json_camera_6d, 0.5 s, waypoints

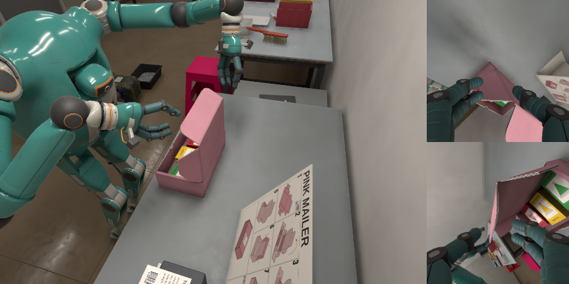R -115 -53 687, 76 3 65, -52 61 59, 45, tips 0 -33 145, 12 29 147, -12 28 147. L 57 -202 879, 1 91 42, 44 37 -82, 43, tips 0 31 146, 12 -30 147, -12 -30 147. Base. Camera 726, -3 -71 -70
{"right": {"position": [-0.115, -0.053, 0.687], "rotation": [0.380, 0.791, -0.479, -0.524, 0.611, 0.593], "gripper": 0.045, "thumb": [0.000, -0.033, 0.145], "index": [0.012, 0.029, 0.147], "middle": [-0.012, 0.028, 0.147]}, "left": {"position": [0.057, -0.202, 0.879], "rotation": [0.899, -0.188, 0.395, 0.438, 0.370, -0.819], "gripper": 0.043, "thumb": [0.000, 0.031, 0.146], "index": [0.012, -0.030, 0.147], "middle": [-0.012, -0.030, 0.147]}, "base": [0.000, 0.000, 0.000]}

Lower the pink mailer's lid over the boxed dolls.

{"right": {"position": [-0.082, 0.023, 0.635], "rotation": [0.483, 0.723, -0.494, -0.808, 0.585, 0.066], "gripper": 0.044, "thumb": [0.000, -0.032, 0.145], "index": [0.012, 0.030, 0.146], "middle": [-0.012, 0.029, 0.146]}, "left": {"position": [0.057, -0.202, 0.879], "rotation": [0.899, -0.188, 0.396, 0.438, 0.371, -0.819], "gripper": 0.044, "thumb": [0.000, 0.031, 0.146], "index": [0.012, -0.030, 0.147], "middle": [-0.012, -0.030, 0.147]}, "base": [0.000, 0.000, 0.000]}
